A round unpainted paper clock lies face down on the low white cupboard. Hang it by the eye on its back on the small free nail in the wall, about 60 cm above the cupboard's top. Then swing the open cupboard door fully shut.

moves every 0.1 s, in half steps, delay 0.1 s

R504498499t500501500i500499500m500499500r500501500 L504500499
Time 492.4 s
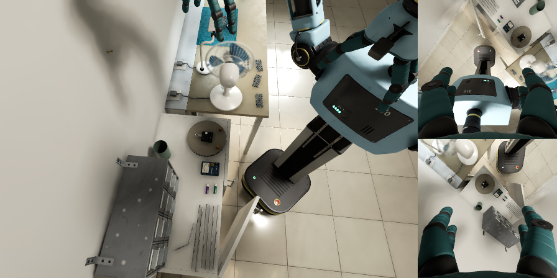C564 R502579367500600500563500423112t519434631i519566631m481566631r481434631e555561408 L573574316500600500436500577112t519566631i519434631m481434631r481566631e631557282

R503518497t500512500i500488500m500488500r500512500e491510512
R502548492498500500500e482524533
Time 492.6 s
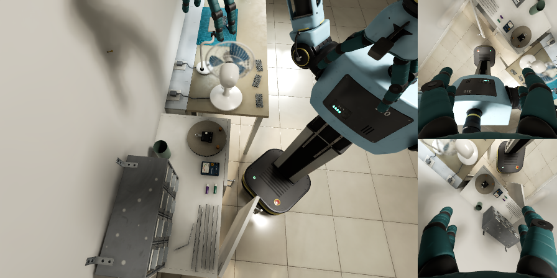C564 R502579367500600500563500423112t519435631i519565631m481565631r481435631e555561408 L573574316500600500436500577112t519566631i519434631m481434631r481566631e631557282

R501592486496498501500t500511500i500489500m500489500r500511500e479538555
R498634481492498500500t500510499i500490499m500490499r500510499
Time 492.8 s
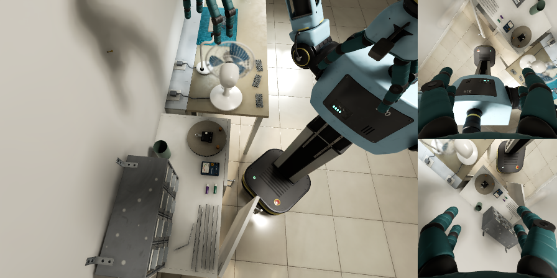C564 R502583366500600500563500423095t519445631i519556632m481556632r481444632e554562409 L573574316500600500436500577112t519566631i519434631m481434631r481566631e631557282

R497662479489500502500t500503500i500496500m500496500r500504500
R497676477487502503500t500512501i500481501m500481501r500519501
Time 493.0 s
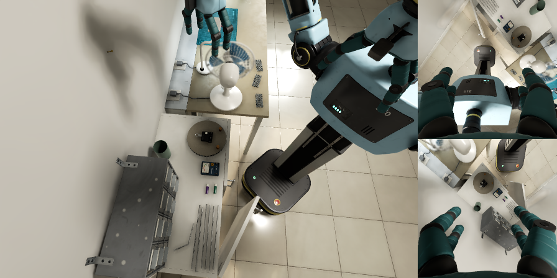C564 R501594365500600498564498423084t519450631i519551631m481551631r481449631e553566414 L573574316500600500436500577112t519566631i519434631m481434631r481566631e631557282

R499680479482504506500t500503500i500496500m500496500r500504500
R500684484480506507500t500514499i500481499m500481499r500519499
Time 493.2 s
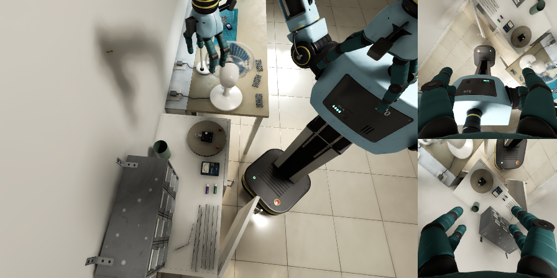C564 R500608363499600495563496423073t519455632i519544632m481544632r481456632e551570420 L573574316500600500436500577112t519566631i519434631m481434631r481566631e631557282

R498684491475508510500t500501499i500500499m500500499r500500499
R499684498471510511500t500497500i500505499m500505499r500495499
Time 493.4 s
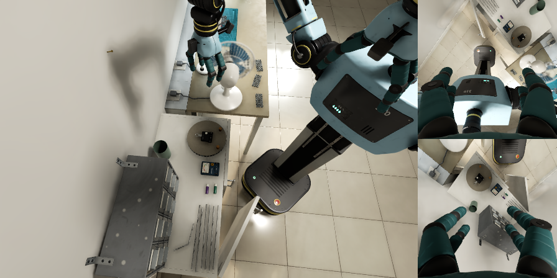C564 R500627362496599488561493421059t519461631i519536632m481536632r481464632e549580429 L573574316500600500436500577112t519566631i519434631m481434631r481566631e631557282

R498684508464512512500t500493500
R500684518460514513500
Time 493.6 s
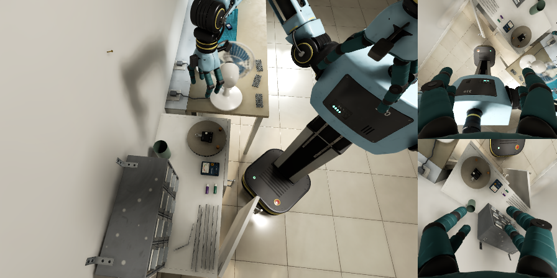C564 R499638362493598481560489420068t519457631i519541631m481541631r481459631e549584432 L573574316500600500436500577112t519566631i519434631m481434631r481566631e631557282

R501684529455518516500e556516542
R504680542451522517500
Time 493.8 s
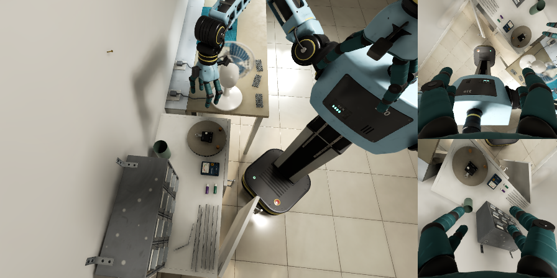C564 R498653363490595471557482420074t519455631i519545631m481545631r481455631e551591437 L573574316500600500436500577112t519566631i519434631m481434631r481566631e631557282

R506676551450526519500
R509674556454528522500
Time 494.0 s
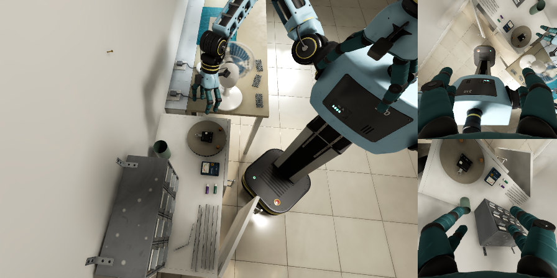C564 R498671366482588455553470420075t519454631i519545631m481545631r481455631e557591441 L573574316500600500436500577112t519566631i519434631m481434631r481566631e631557282

R510678552464528522500
R517682541474528523500
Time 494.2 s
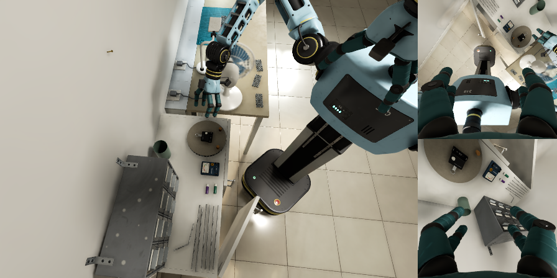C564 R499681368476582448550464421075t519454631i519545631m481545631r481455631e557593442 L573574316500600500436500577112t519566631i519434631m481434631r481566631e631557282

R521676526485526519500e403552458
R523664514498528516500e399568451
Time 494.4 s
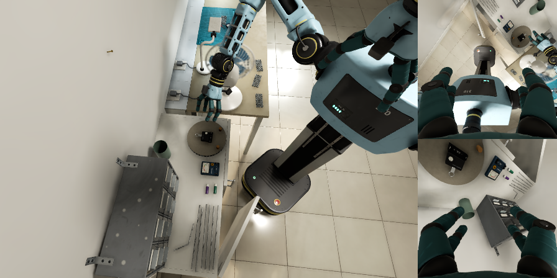C564 R500699370466575443546460420075t519454631i519545631m481545631r481455631e549598439 L573574316500600500436500577112t519566631i519434631m481434631r481566631e631557282

R520650509509530513500
R513634507526538504500
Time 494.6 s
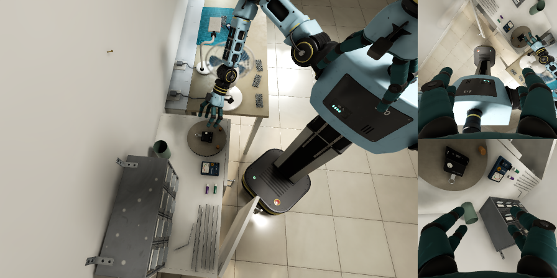C564 R501708370462573444543460419075t519454631i519545631m481545631r481454631e545601438 L573574316500600500436500577112t519566631i519434631m481434631r481566631e631557282

R509618504537544492500
R507606504543548482500
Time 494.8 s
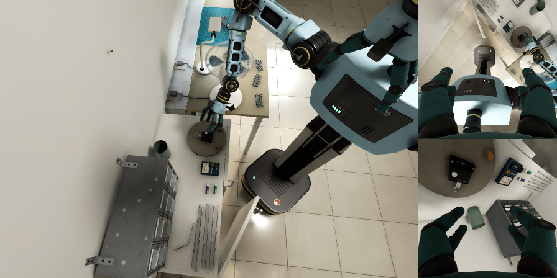C564 R501718369455575452535465413075t519454631i519546631m481546631r481454631e540610435 L573574316500600500436500577112t519566631i519434631m481434631r481566631e631557282

R505590505548550464500e511634498
R499572504548550444500e516634492
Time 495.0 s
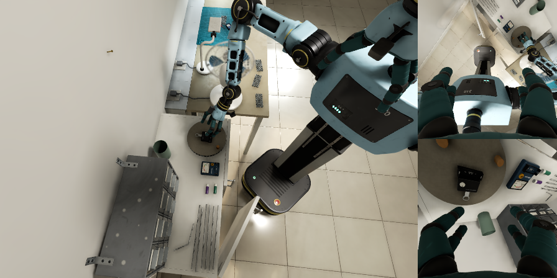C564 R501726370453582467522474406075t519454631i519546631m481546631r481454631e538619434 L573574316500600500436500577112t519566631i519434631m481434631r481566631e631557282

R498554501544548426500
R499536496533540422500
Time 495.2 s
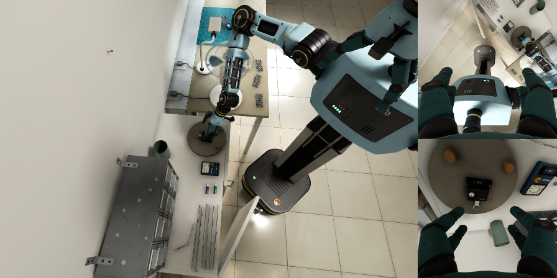C564 R500734372466593489500489401075t519454631i519546631m481546631r481454631e540635433 L573574316500600500436500577112t519566631i519434631m481434631r481566631e631557282

R500520492520528425500
R500508492509516445500
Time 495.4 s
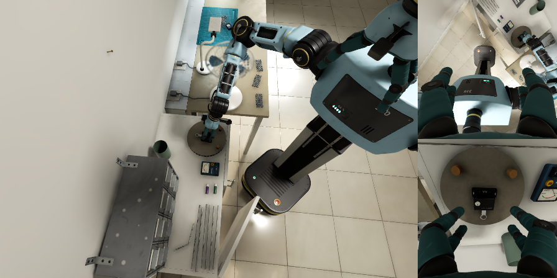C564 R500736371481598497491496401075t519454631i519546631m481546631r481454631e540640432 L573574316500600500436500577112t519566631i519434631m481434631r481566631e631557282

hold
hold
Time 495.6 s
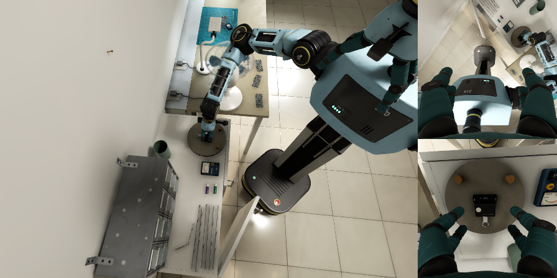C564 R500737371497600500486500401075t519454631i519546631m481546631r481454631e539645428 L573574316500600500436500577112t519566631i519434631m481434631r481566631e631557282

R502496500501502496500
hold
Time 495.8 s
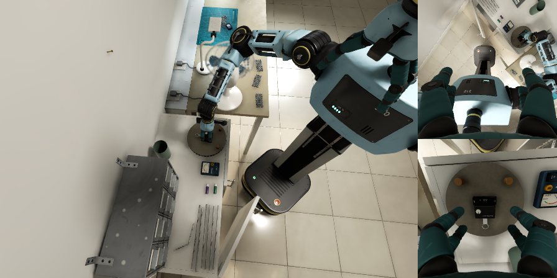C564 R500737370500600500486500401075t519454631i519546631m481546631r481454631e539646427 L573574316500600500436500577112t519566631i519434631m481434631r481566631e631557282

hold
R499512504
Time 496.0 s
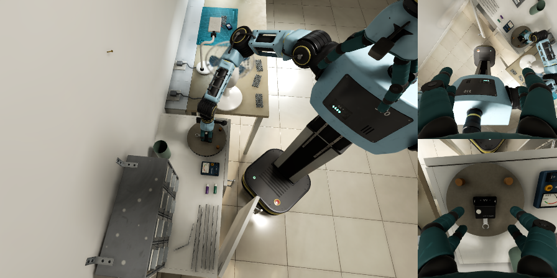C564 R500736371500600500485500401075t519454631i519546631m481546631r481454631e539647427 L573574316500600500436500577112t519566631i519434631m481434631r481566631e631557282

R498528510
R495550513
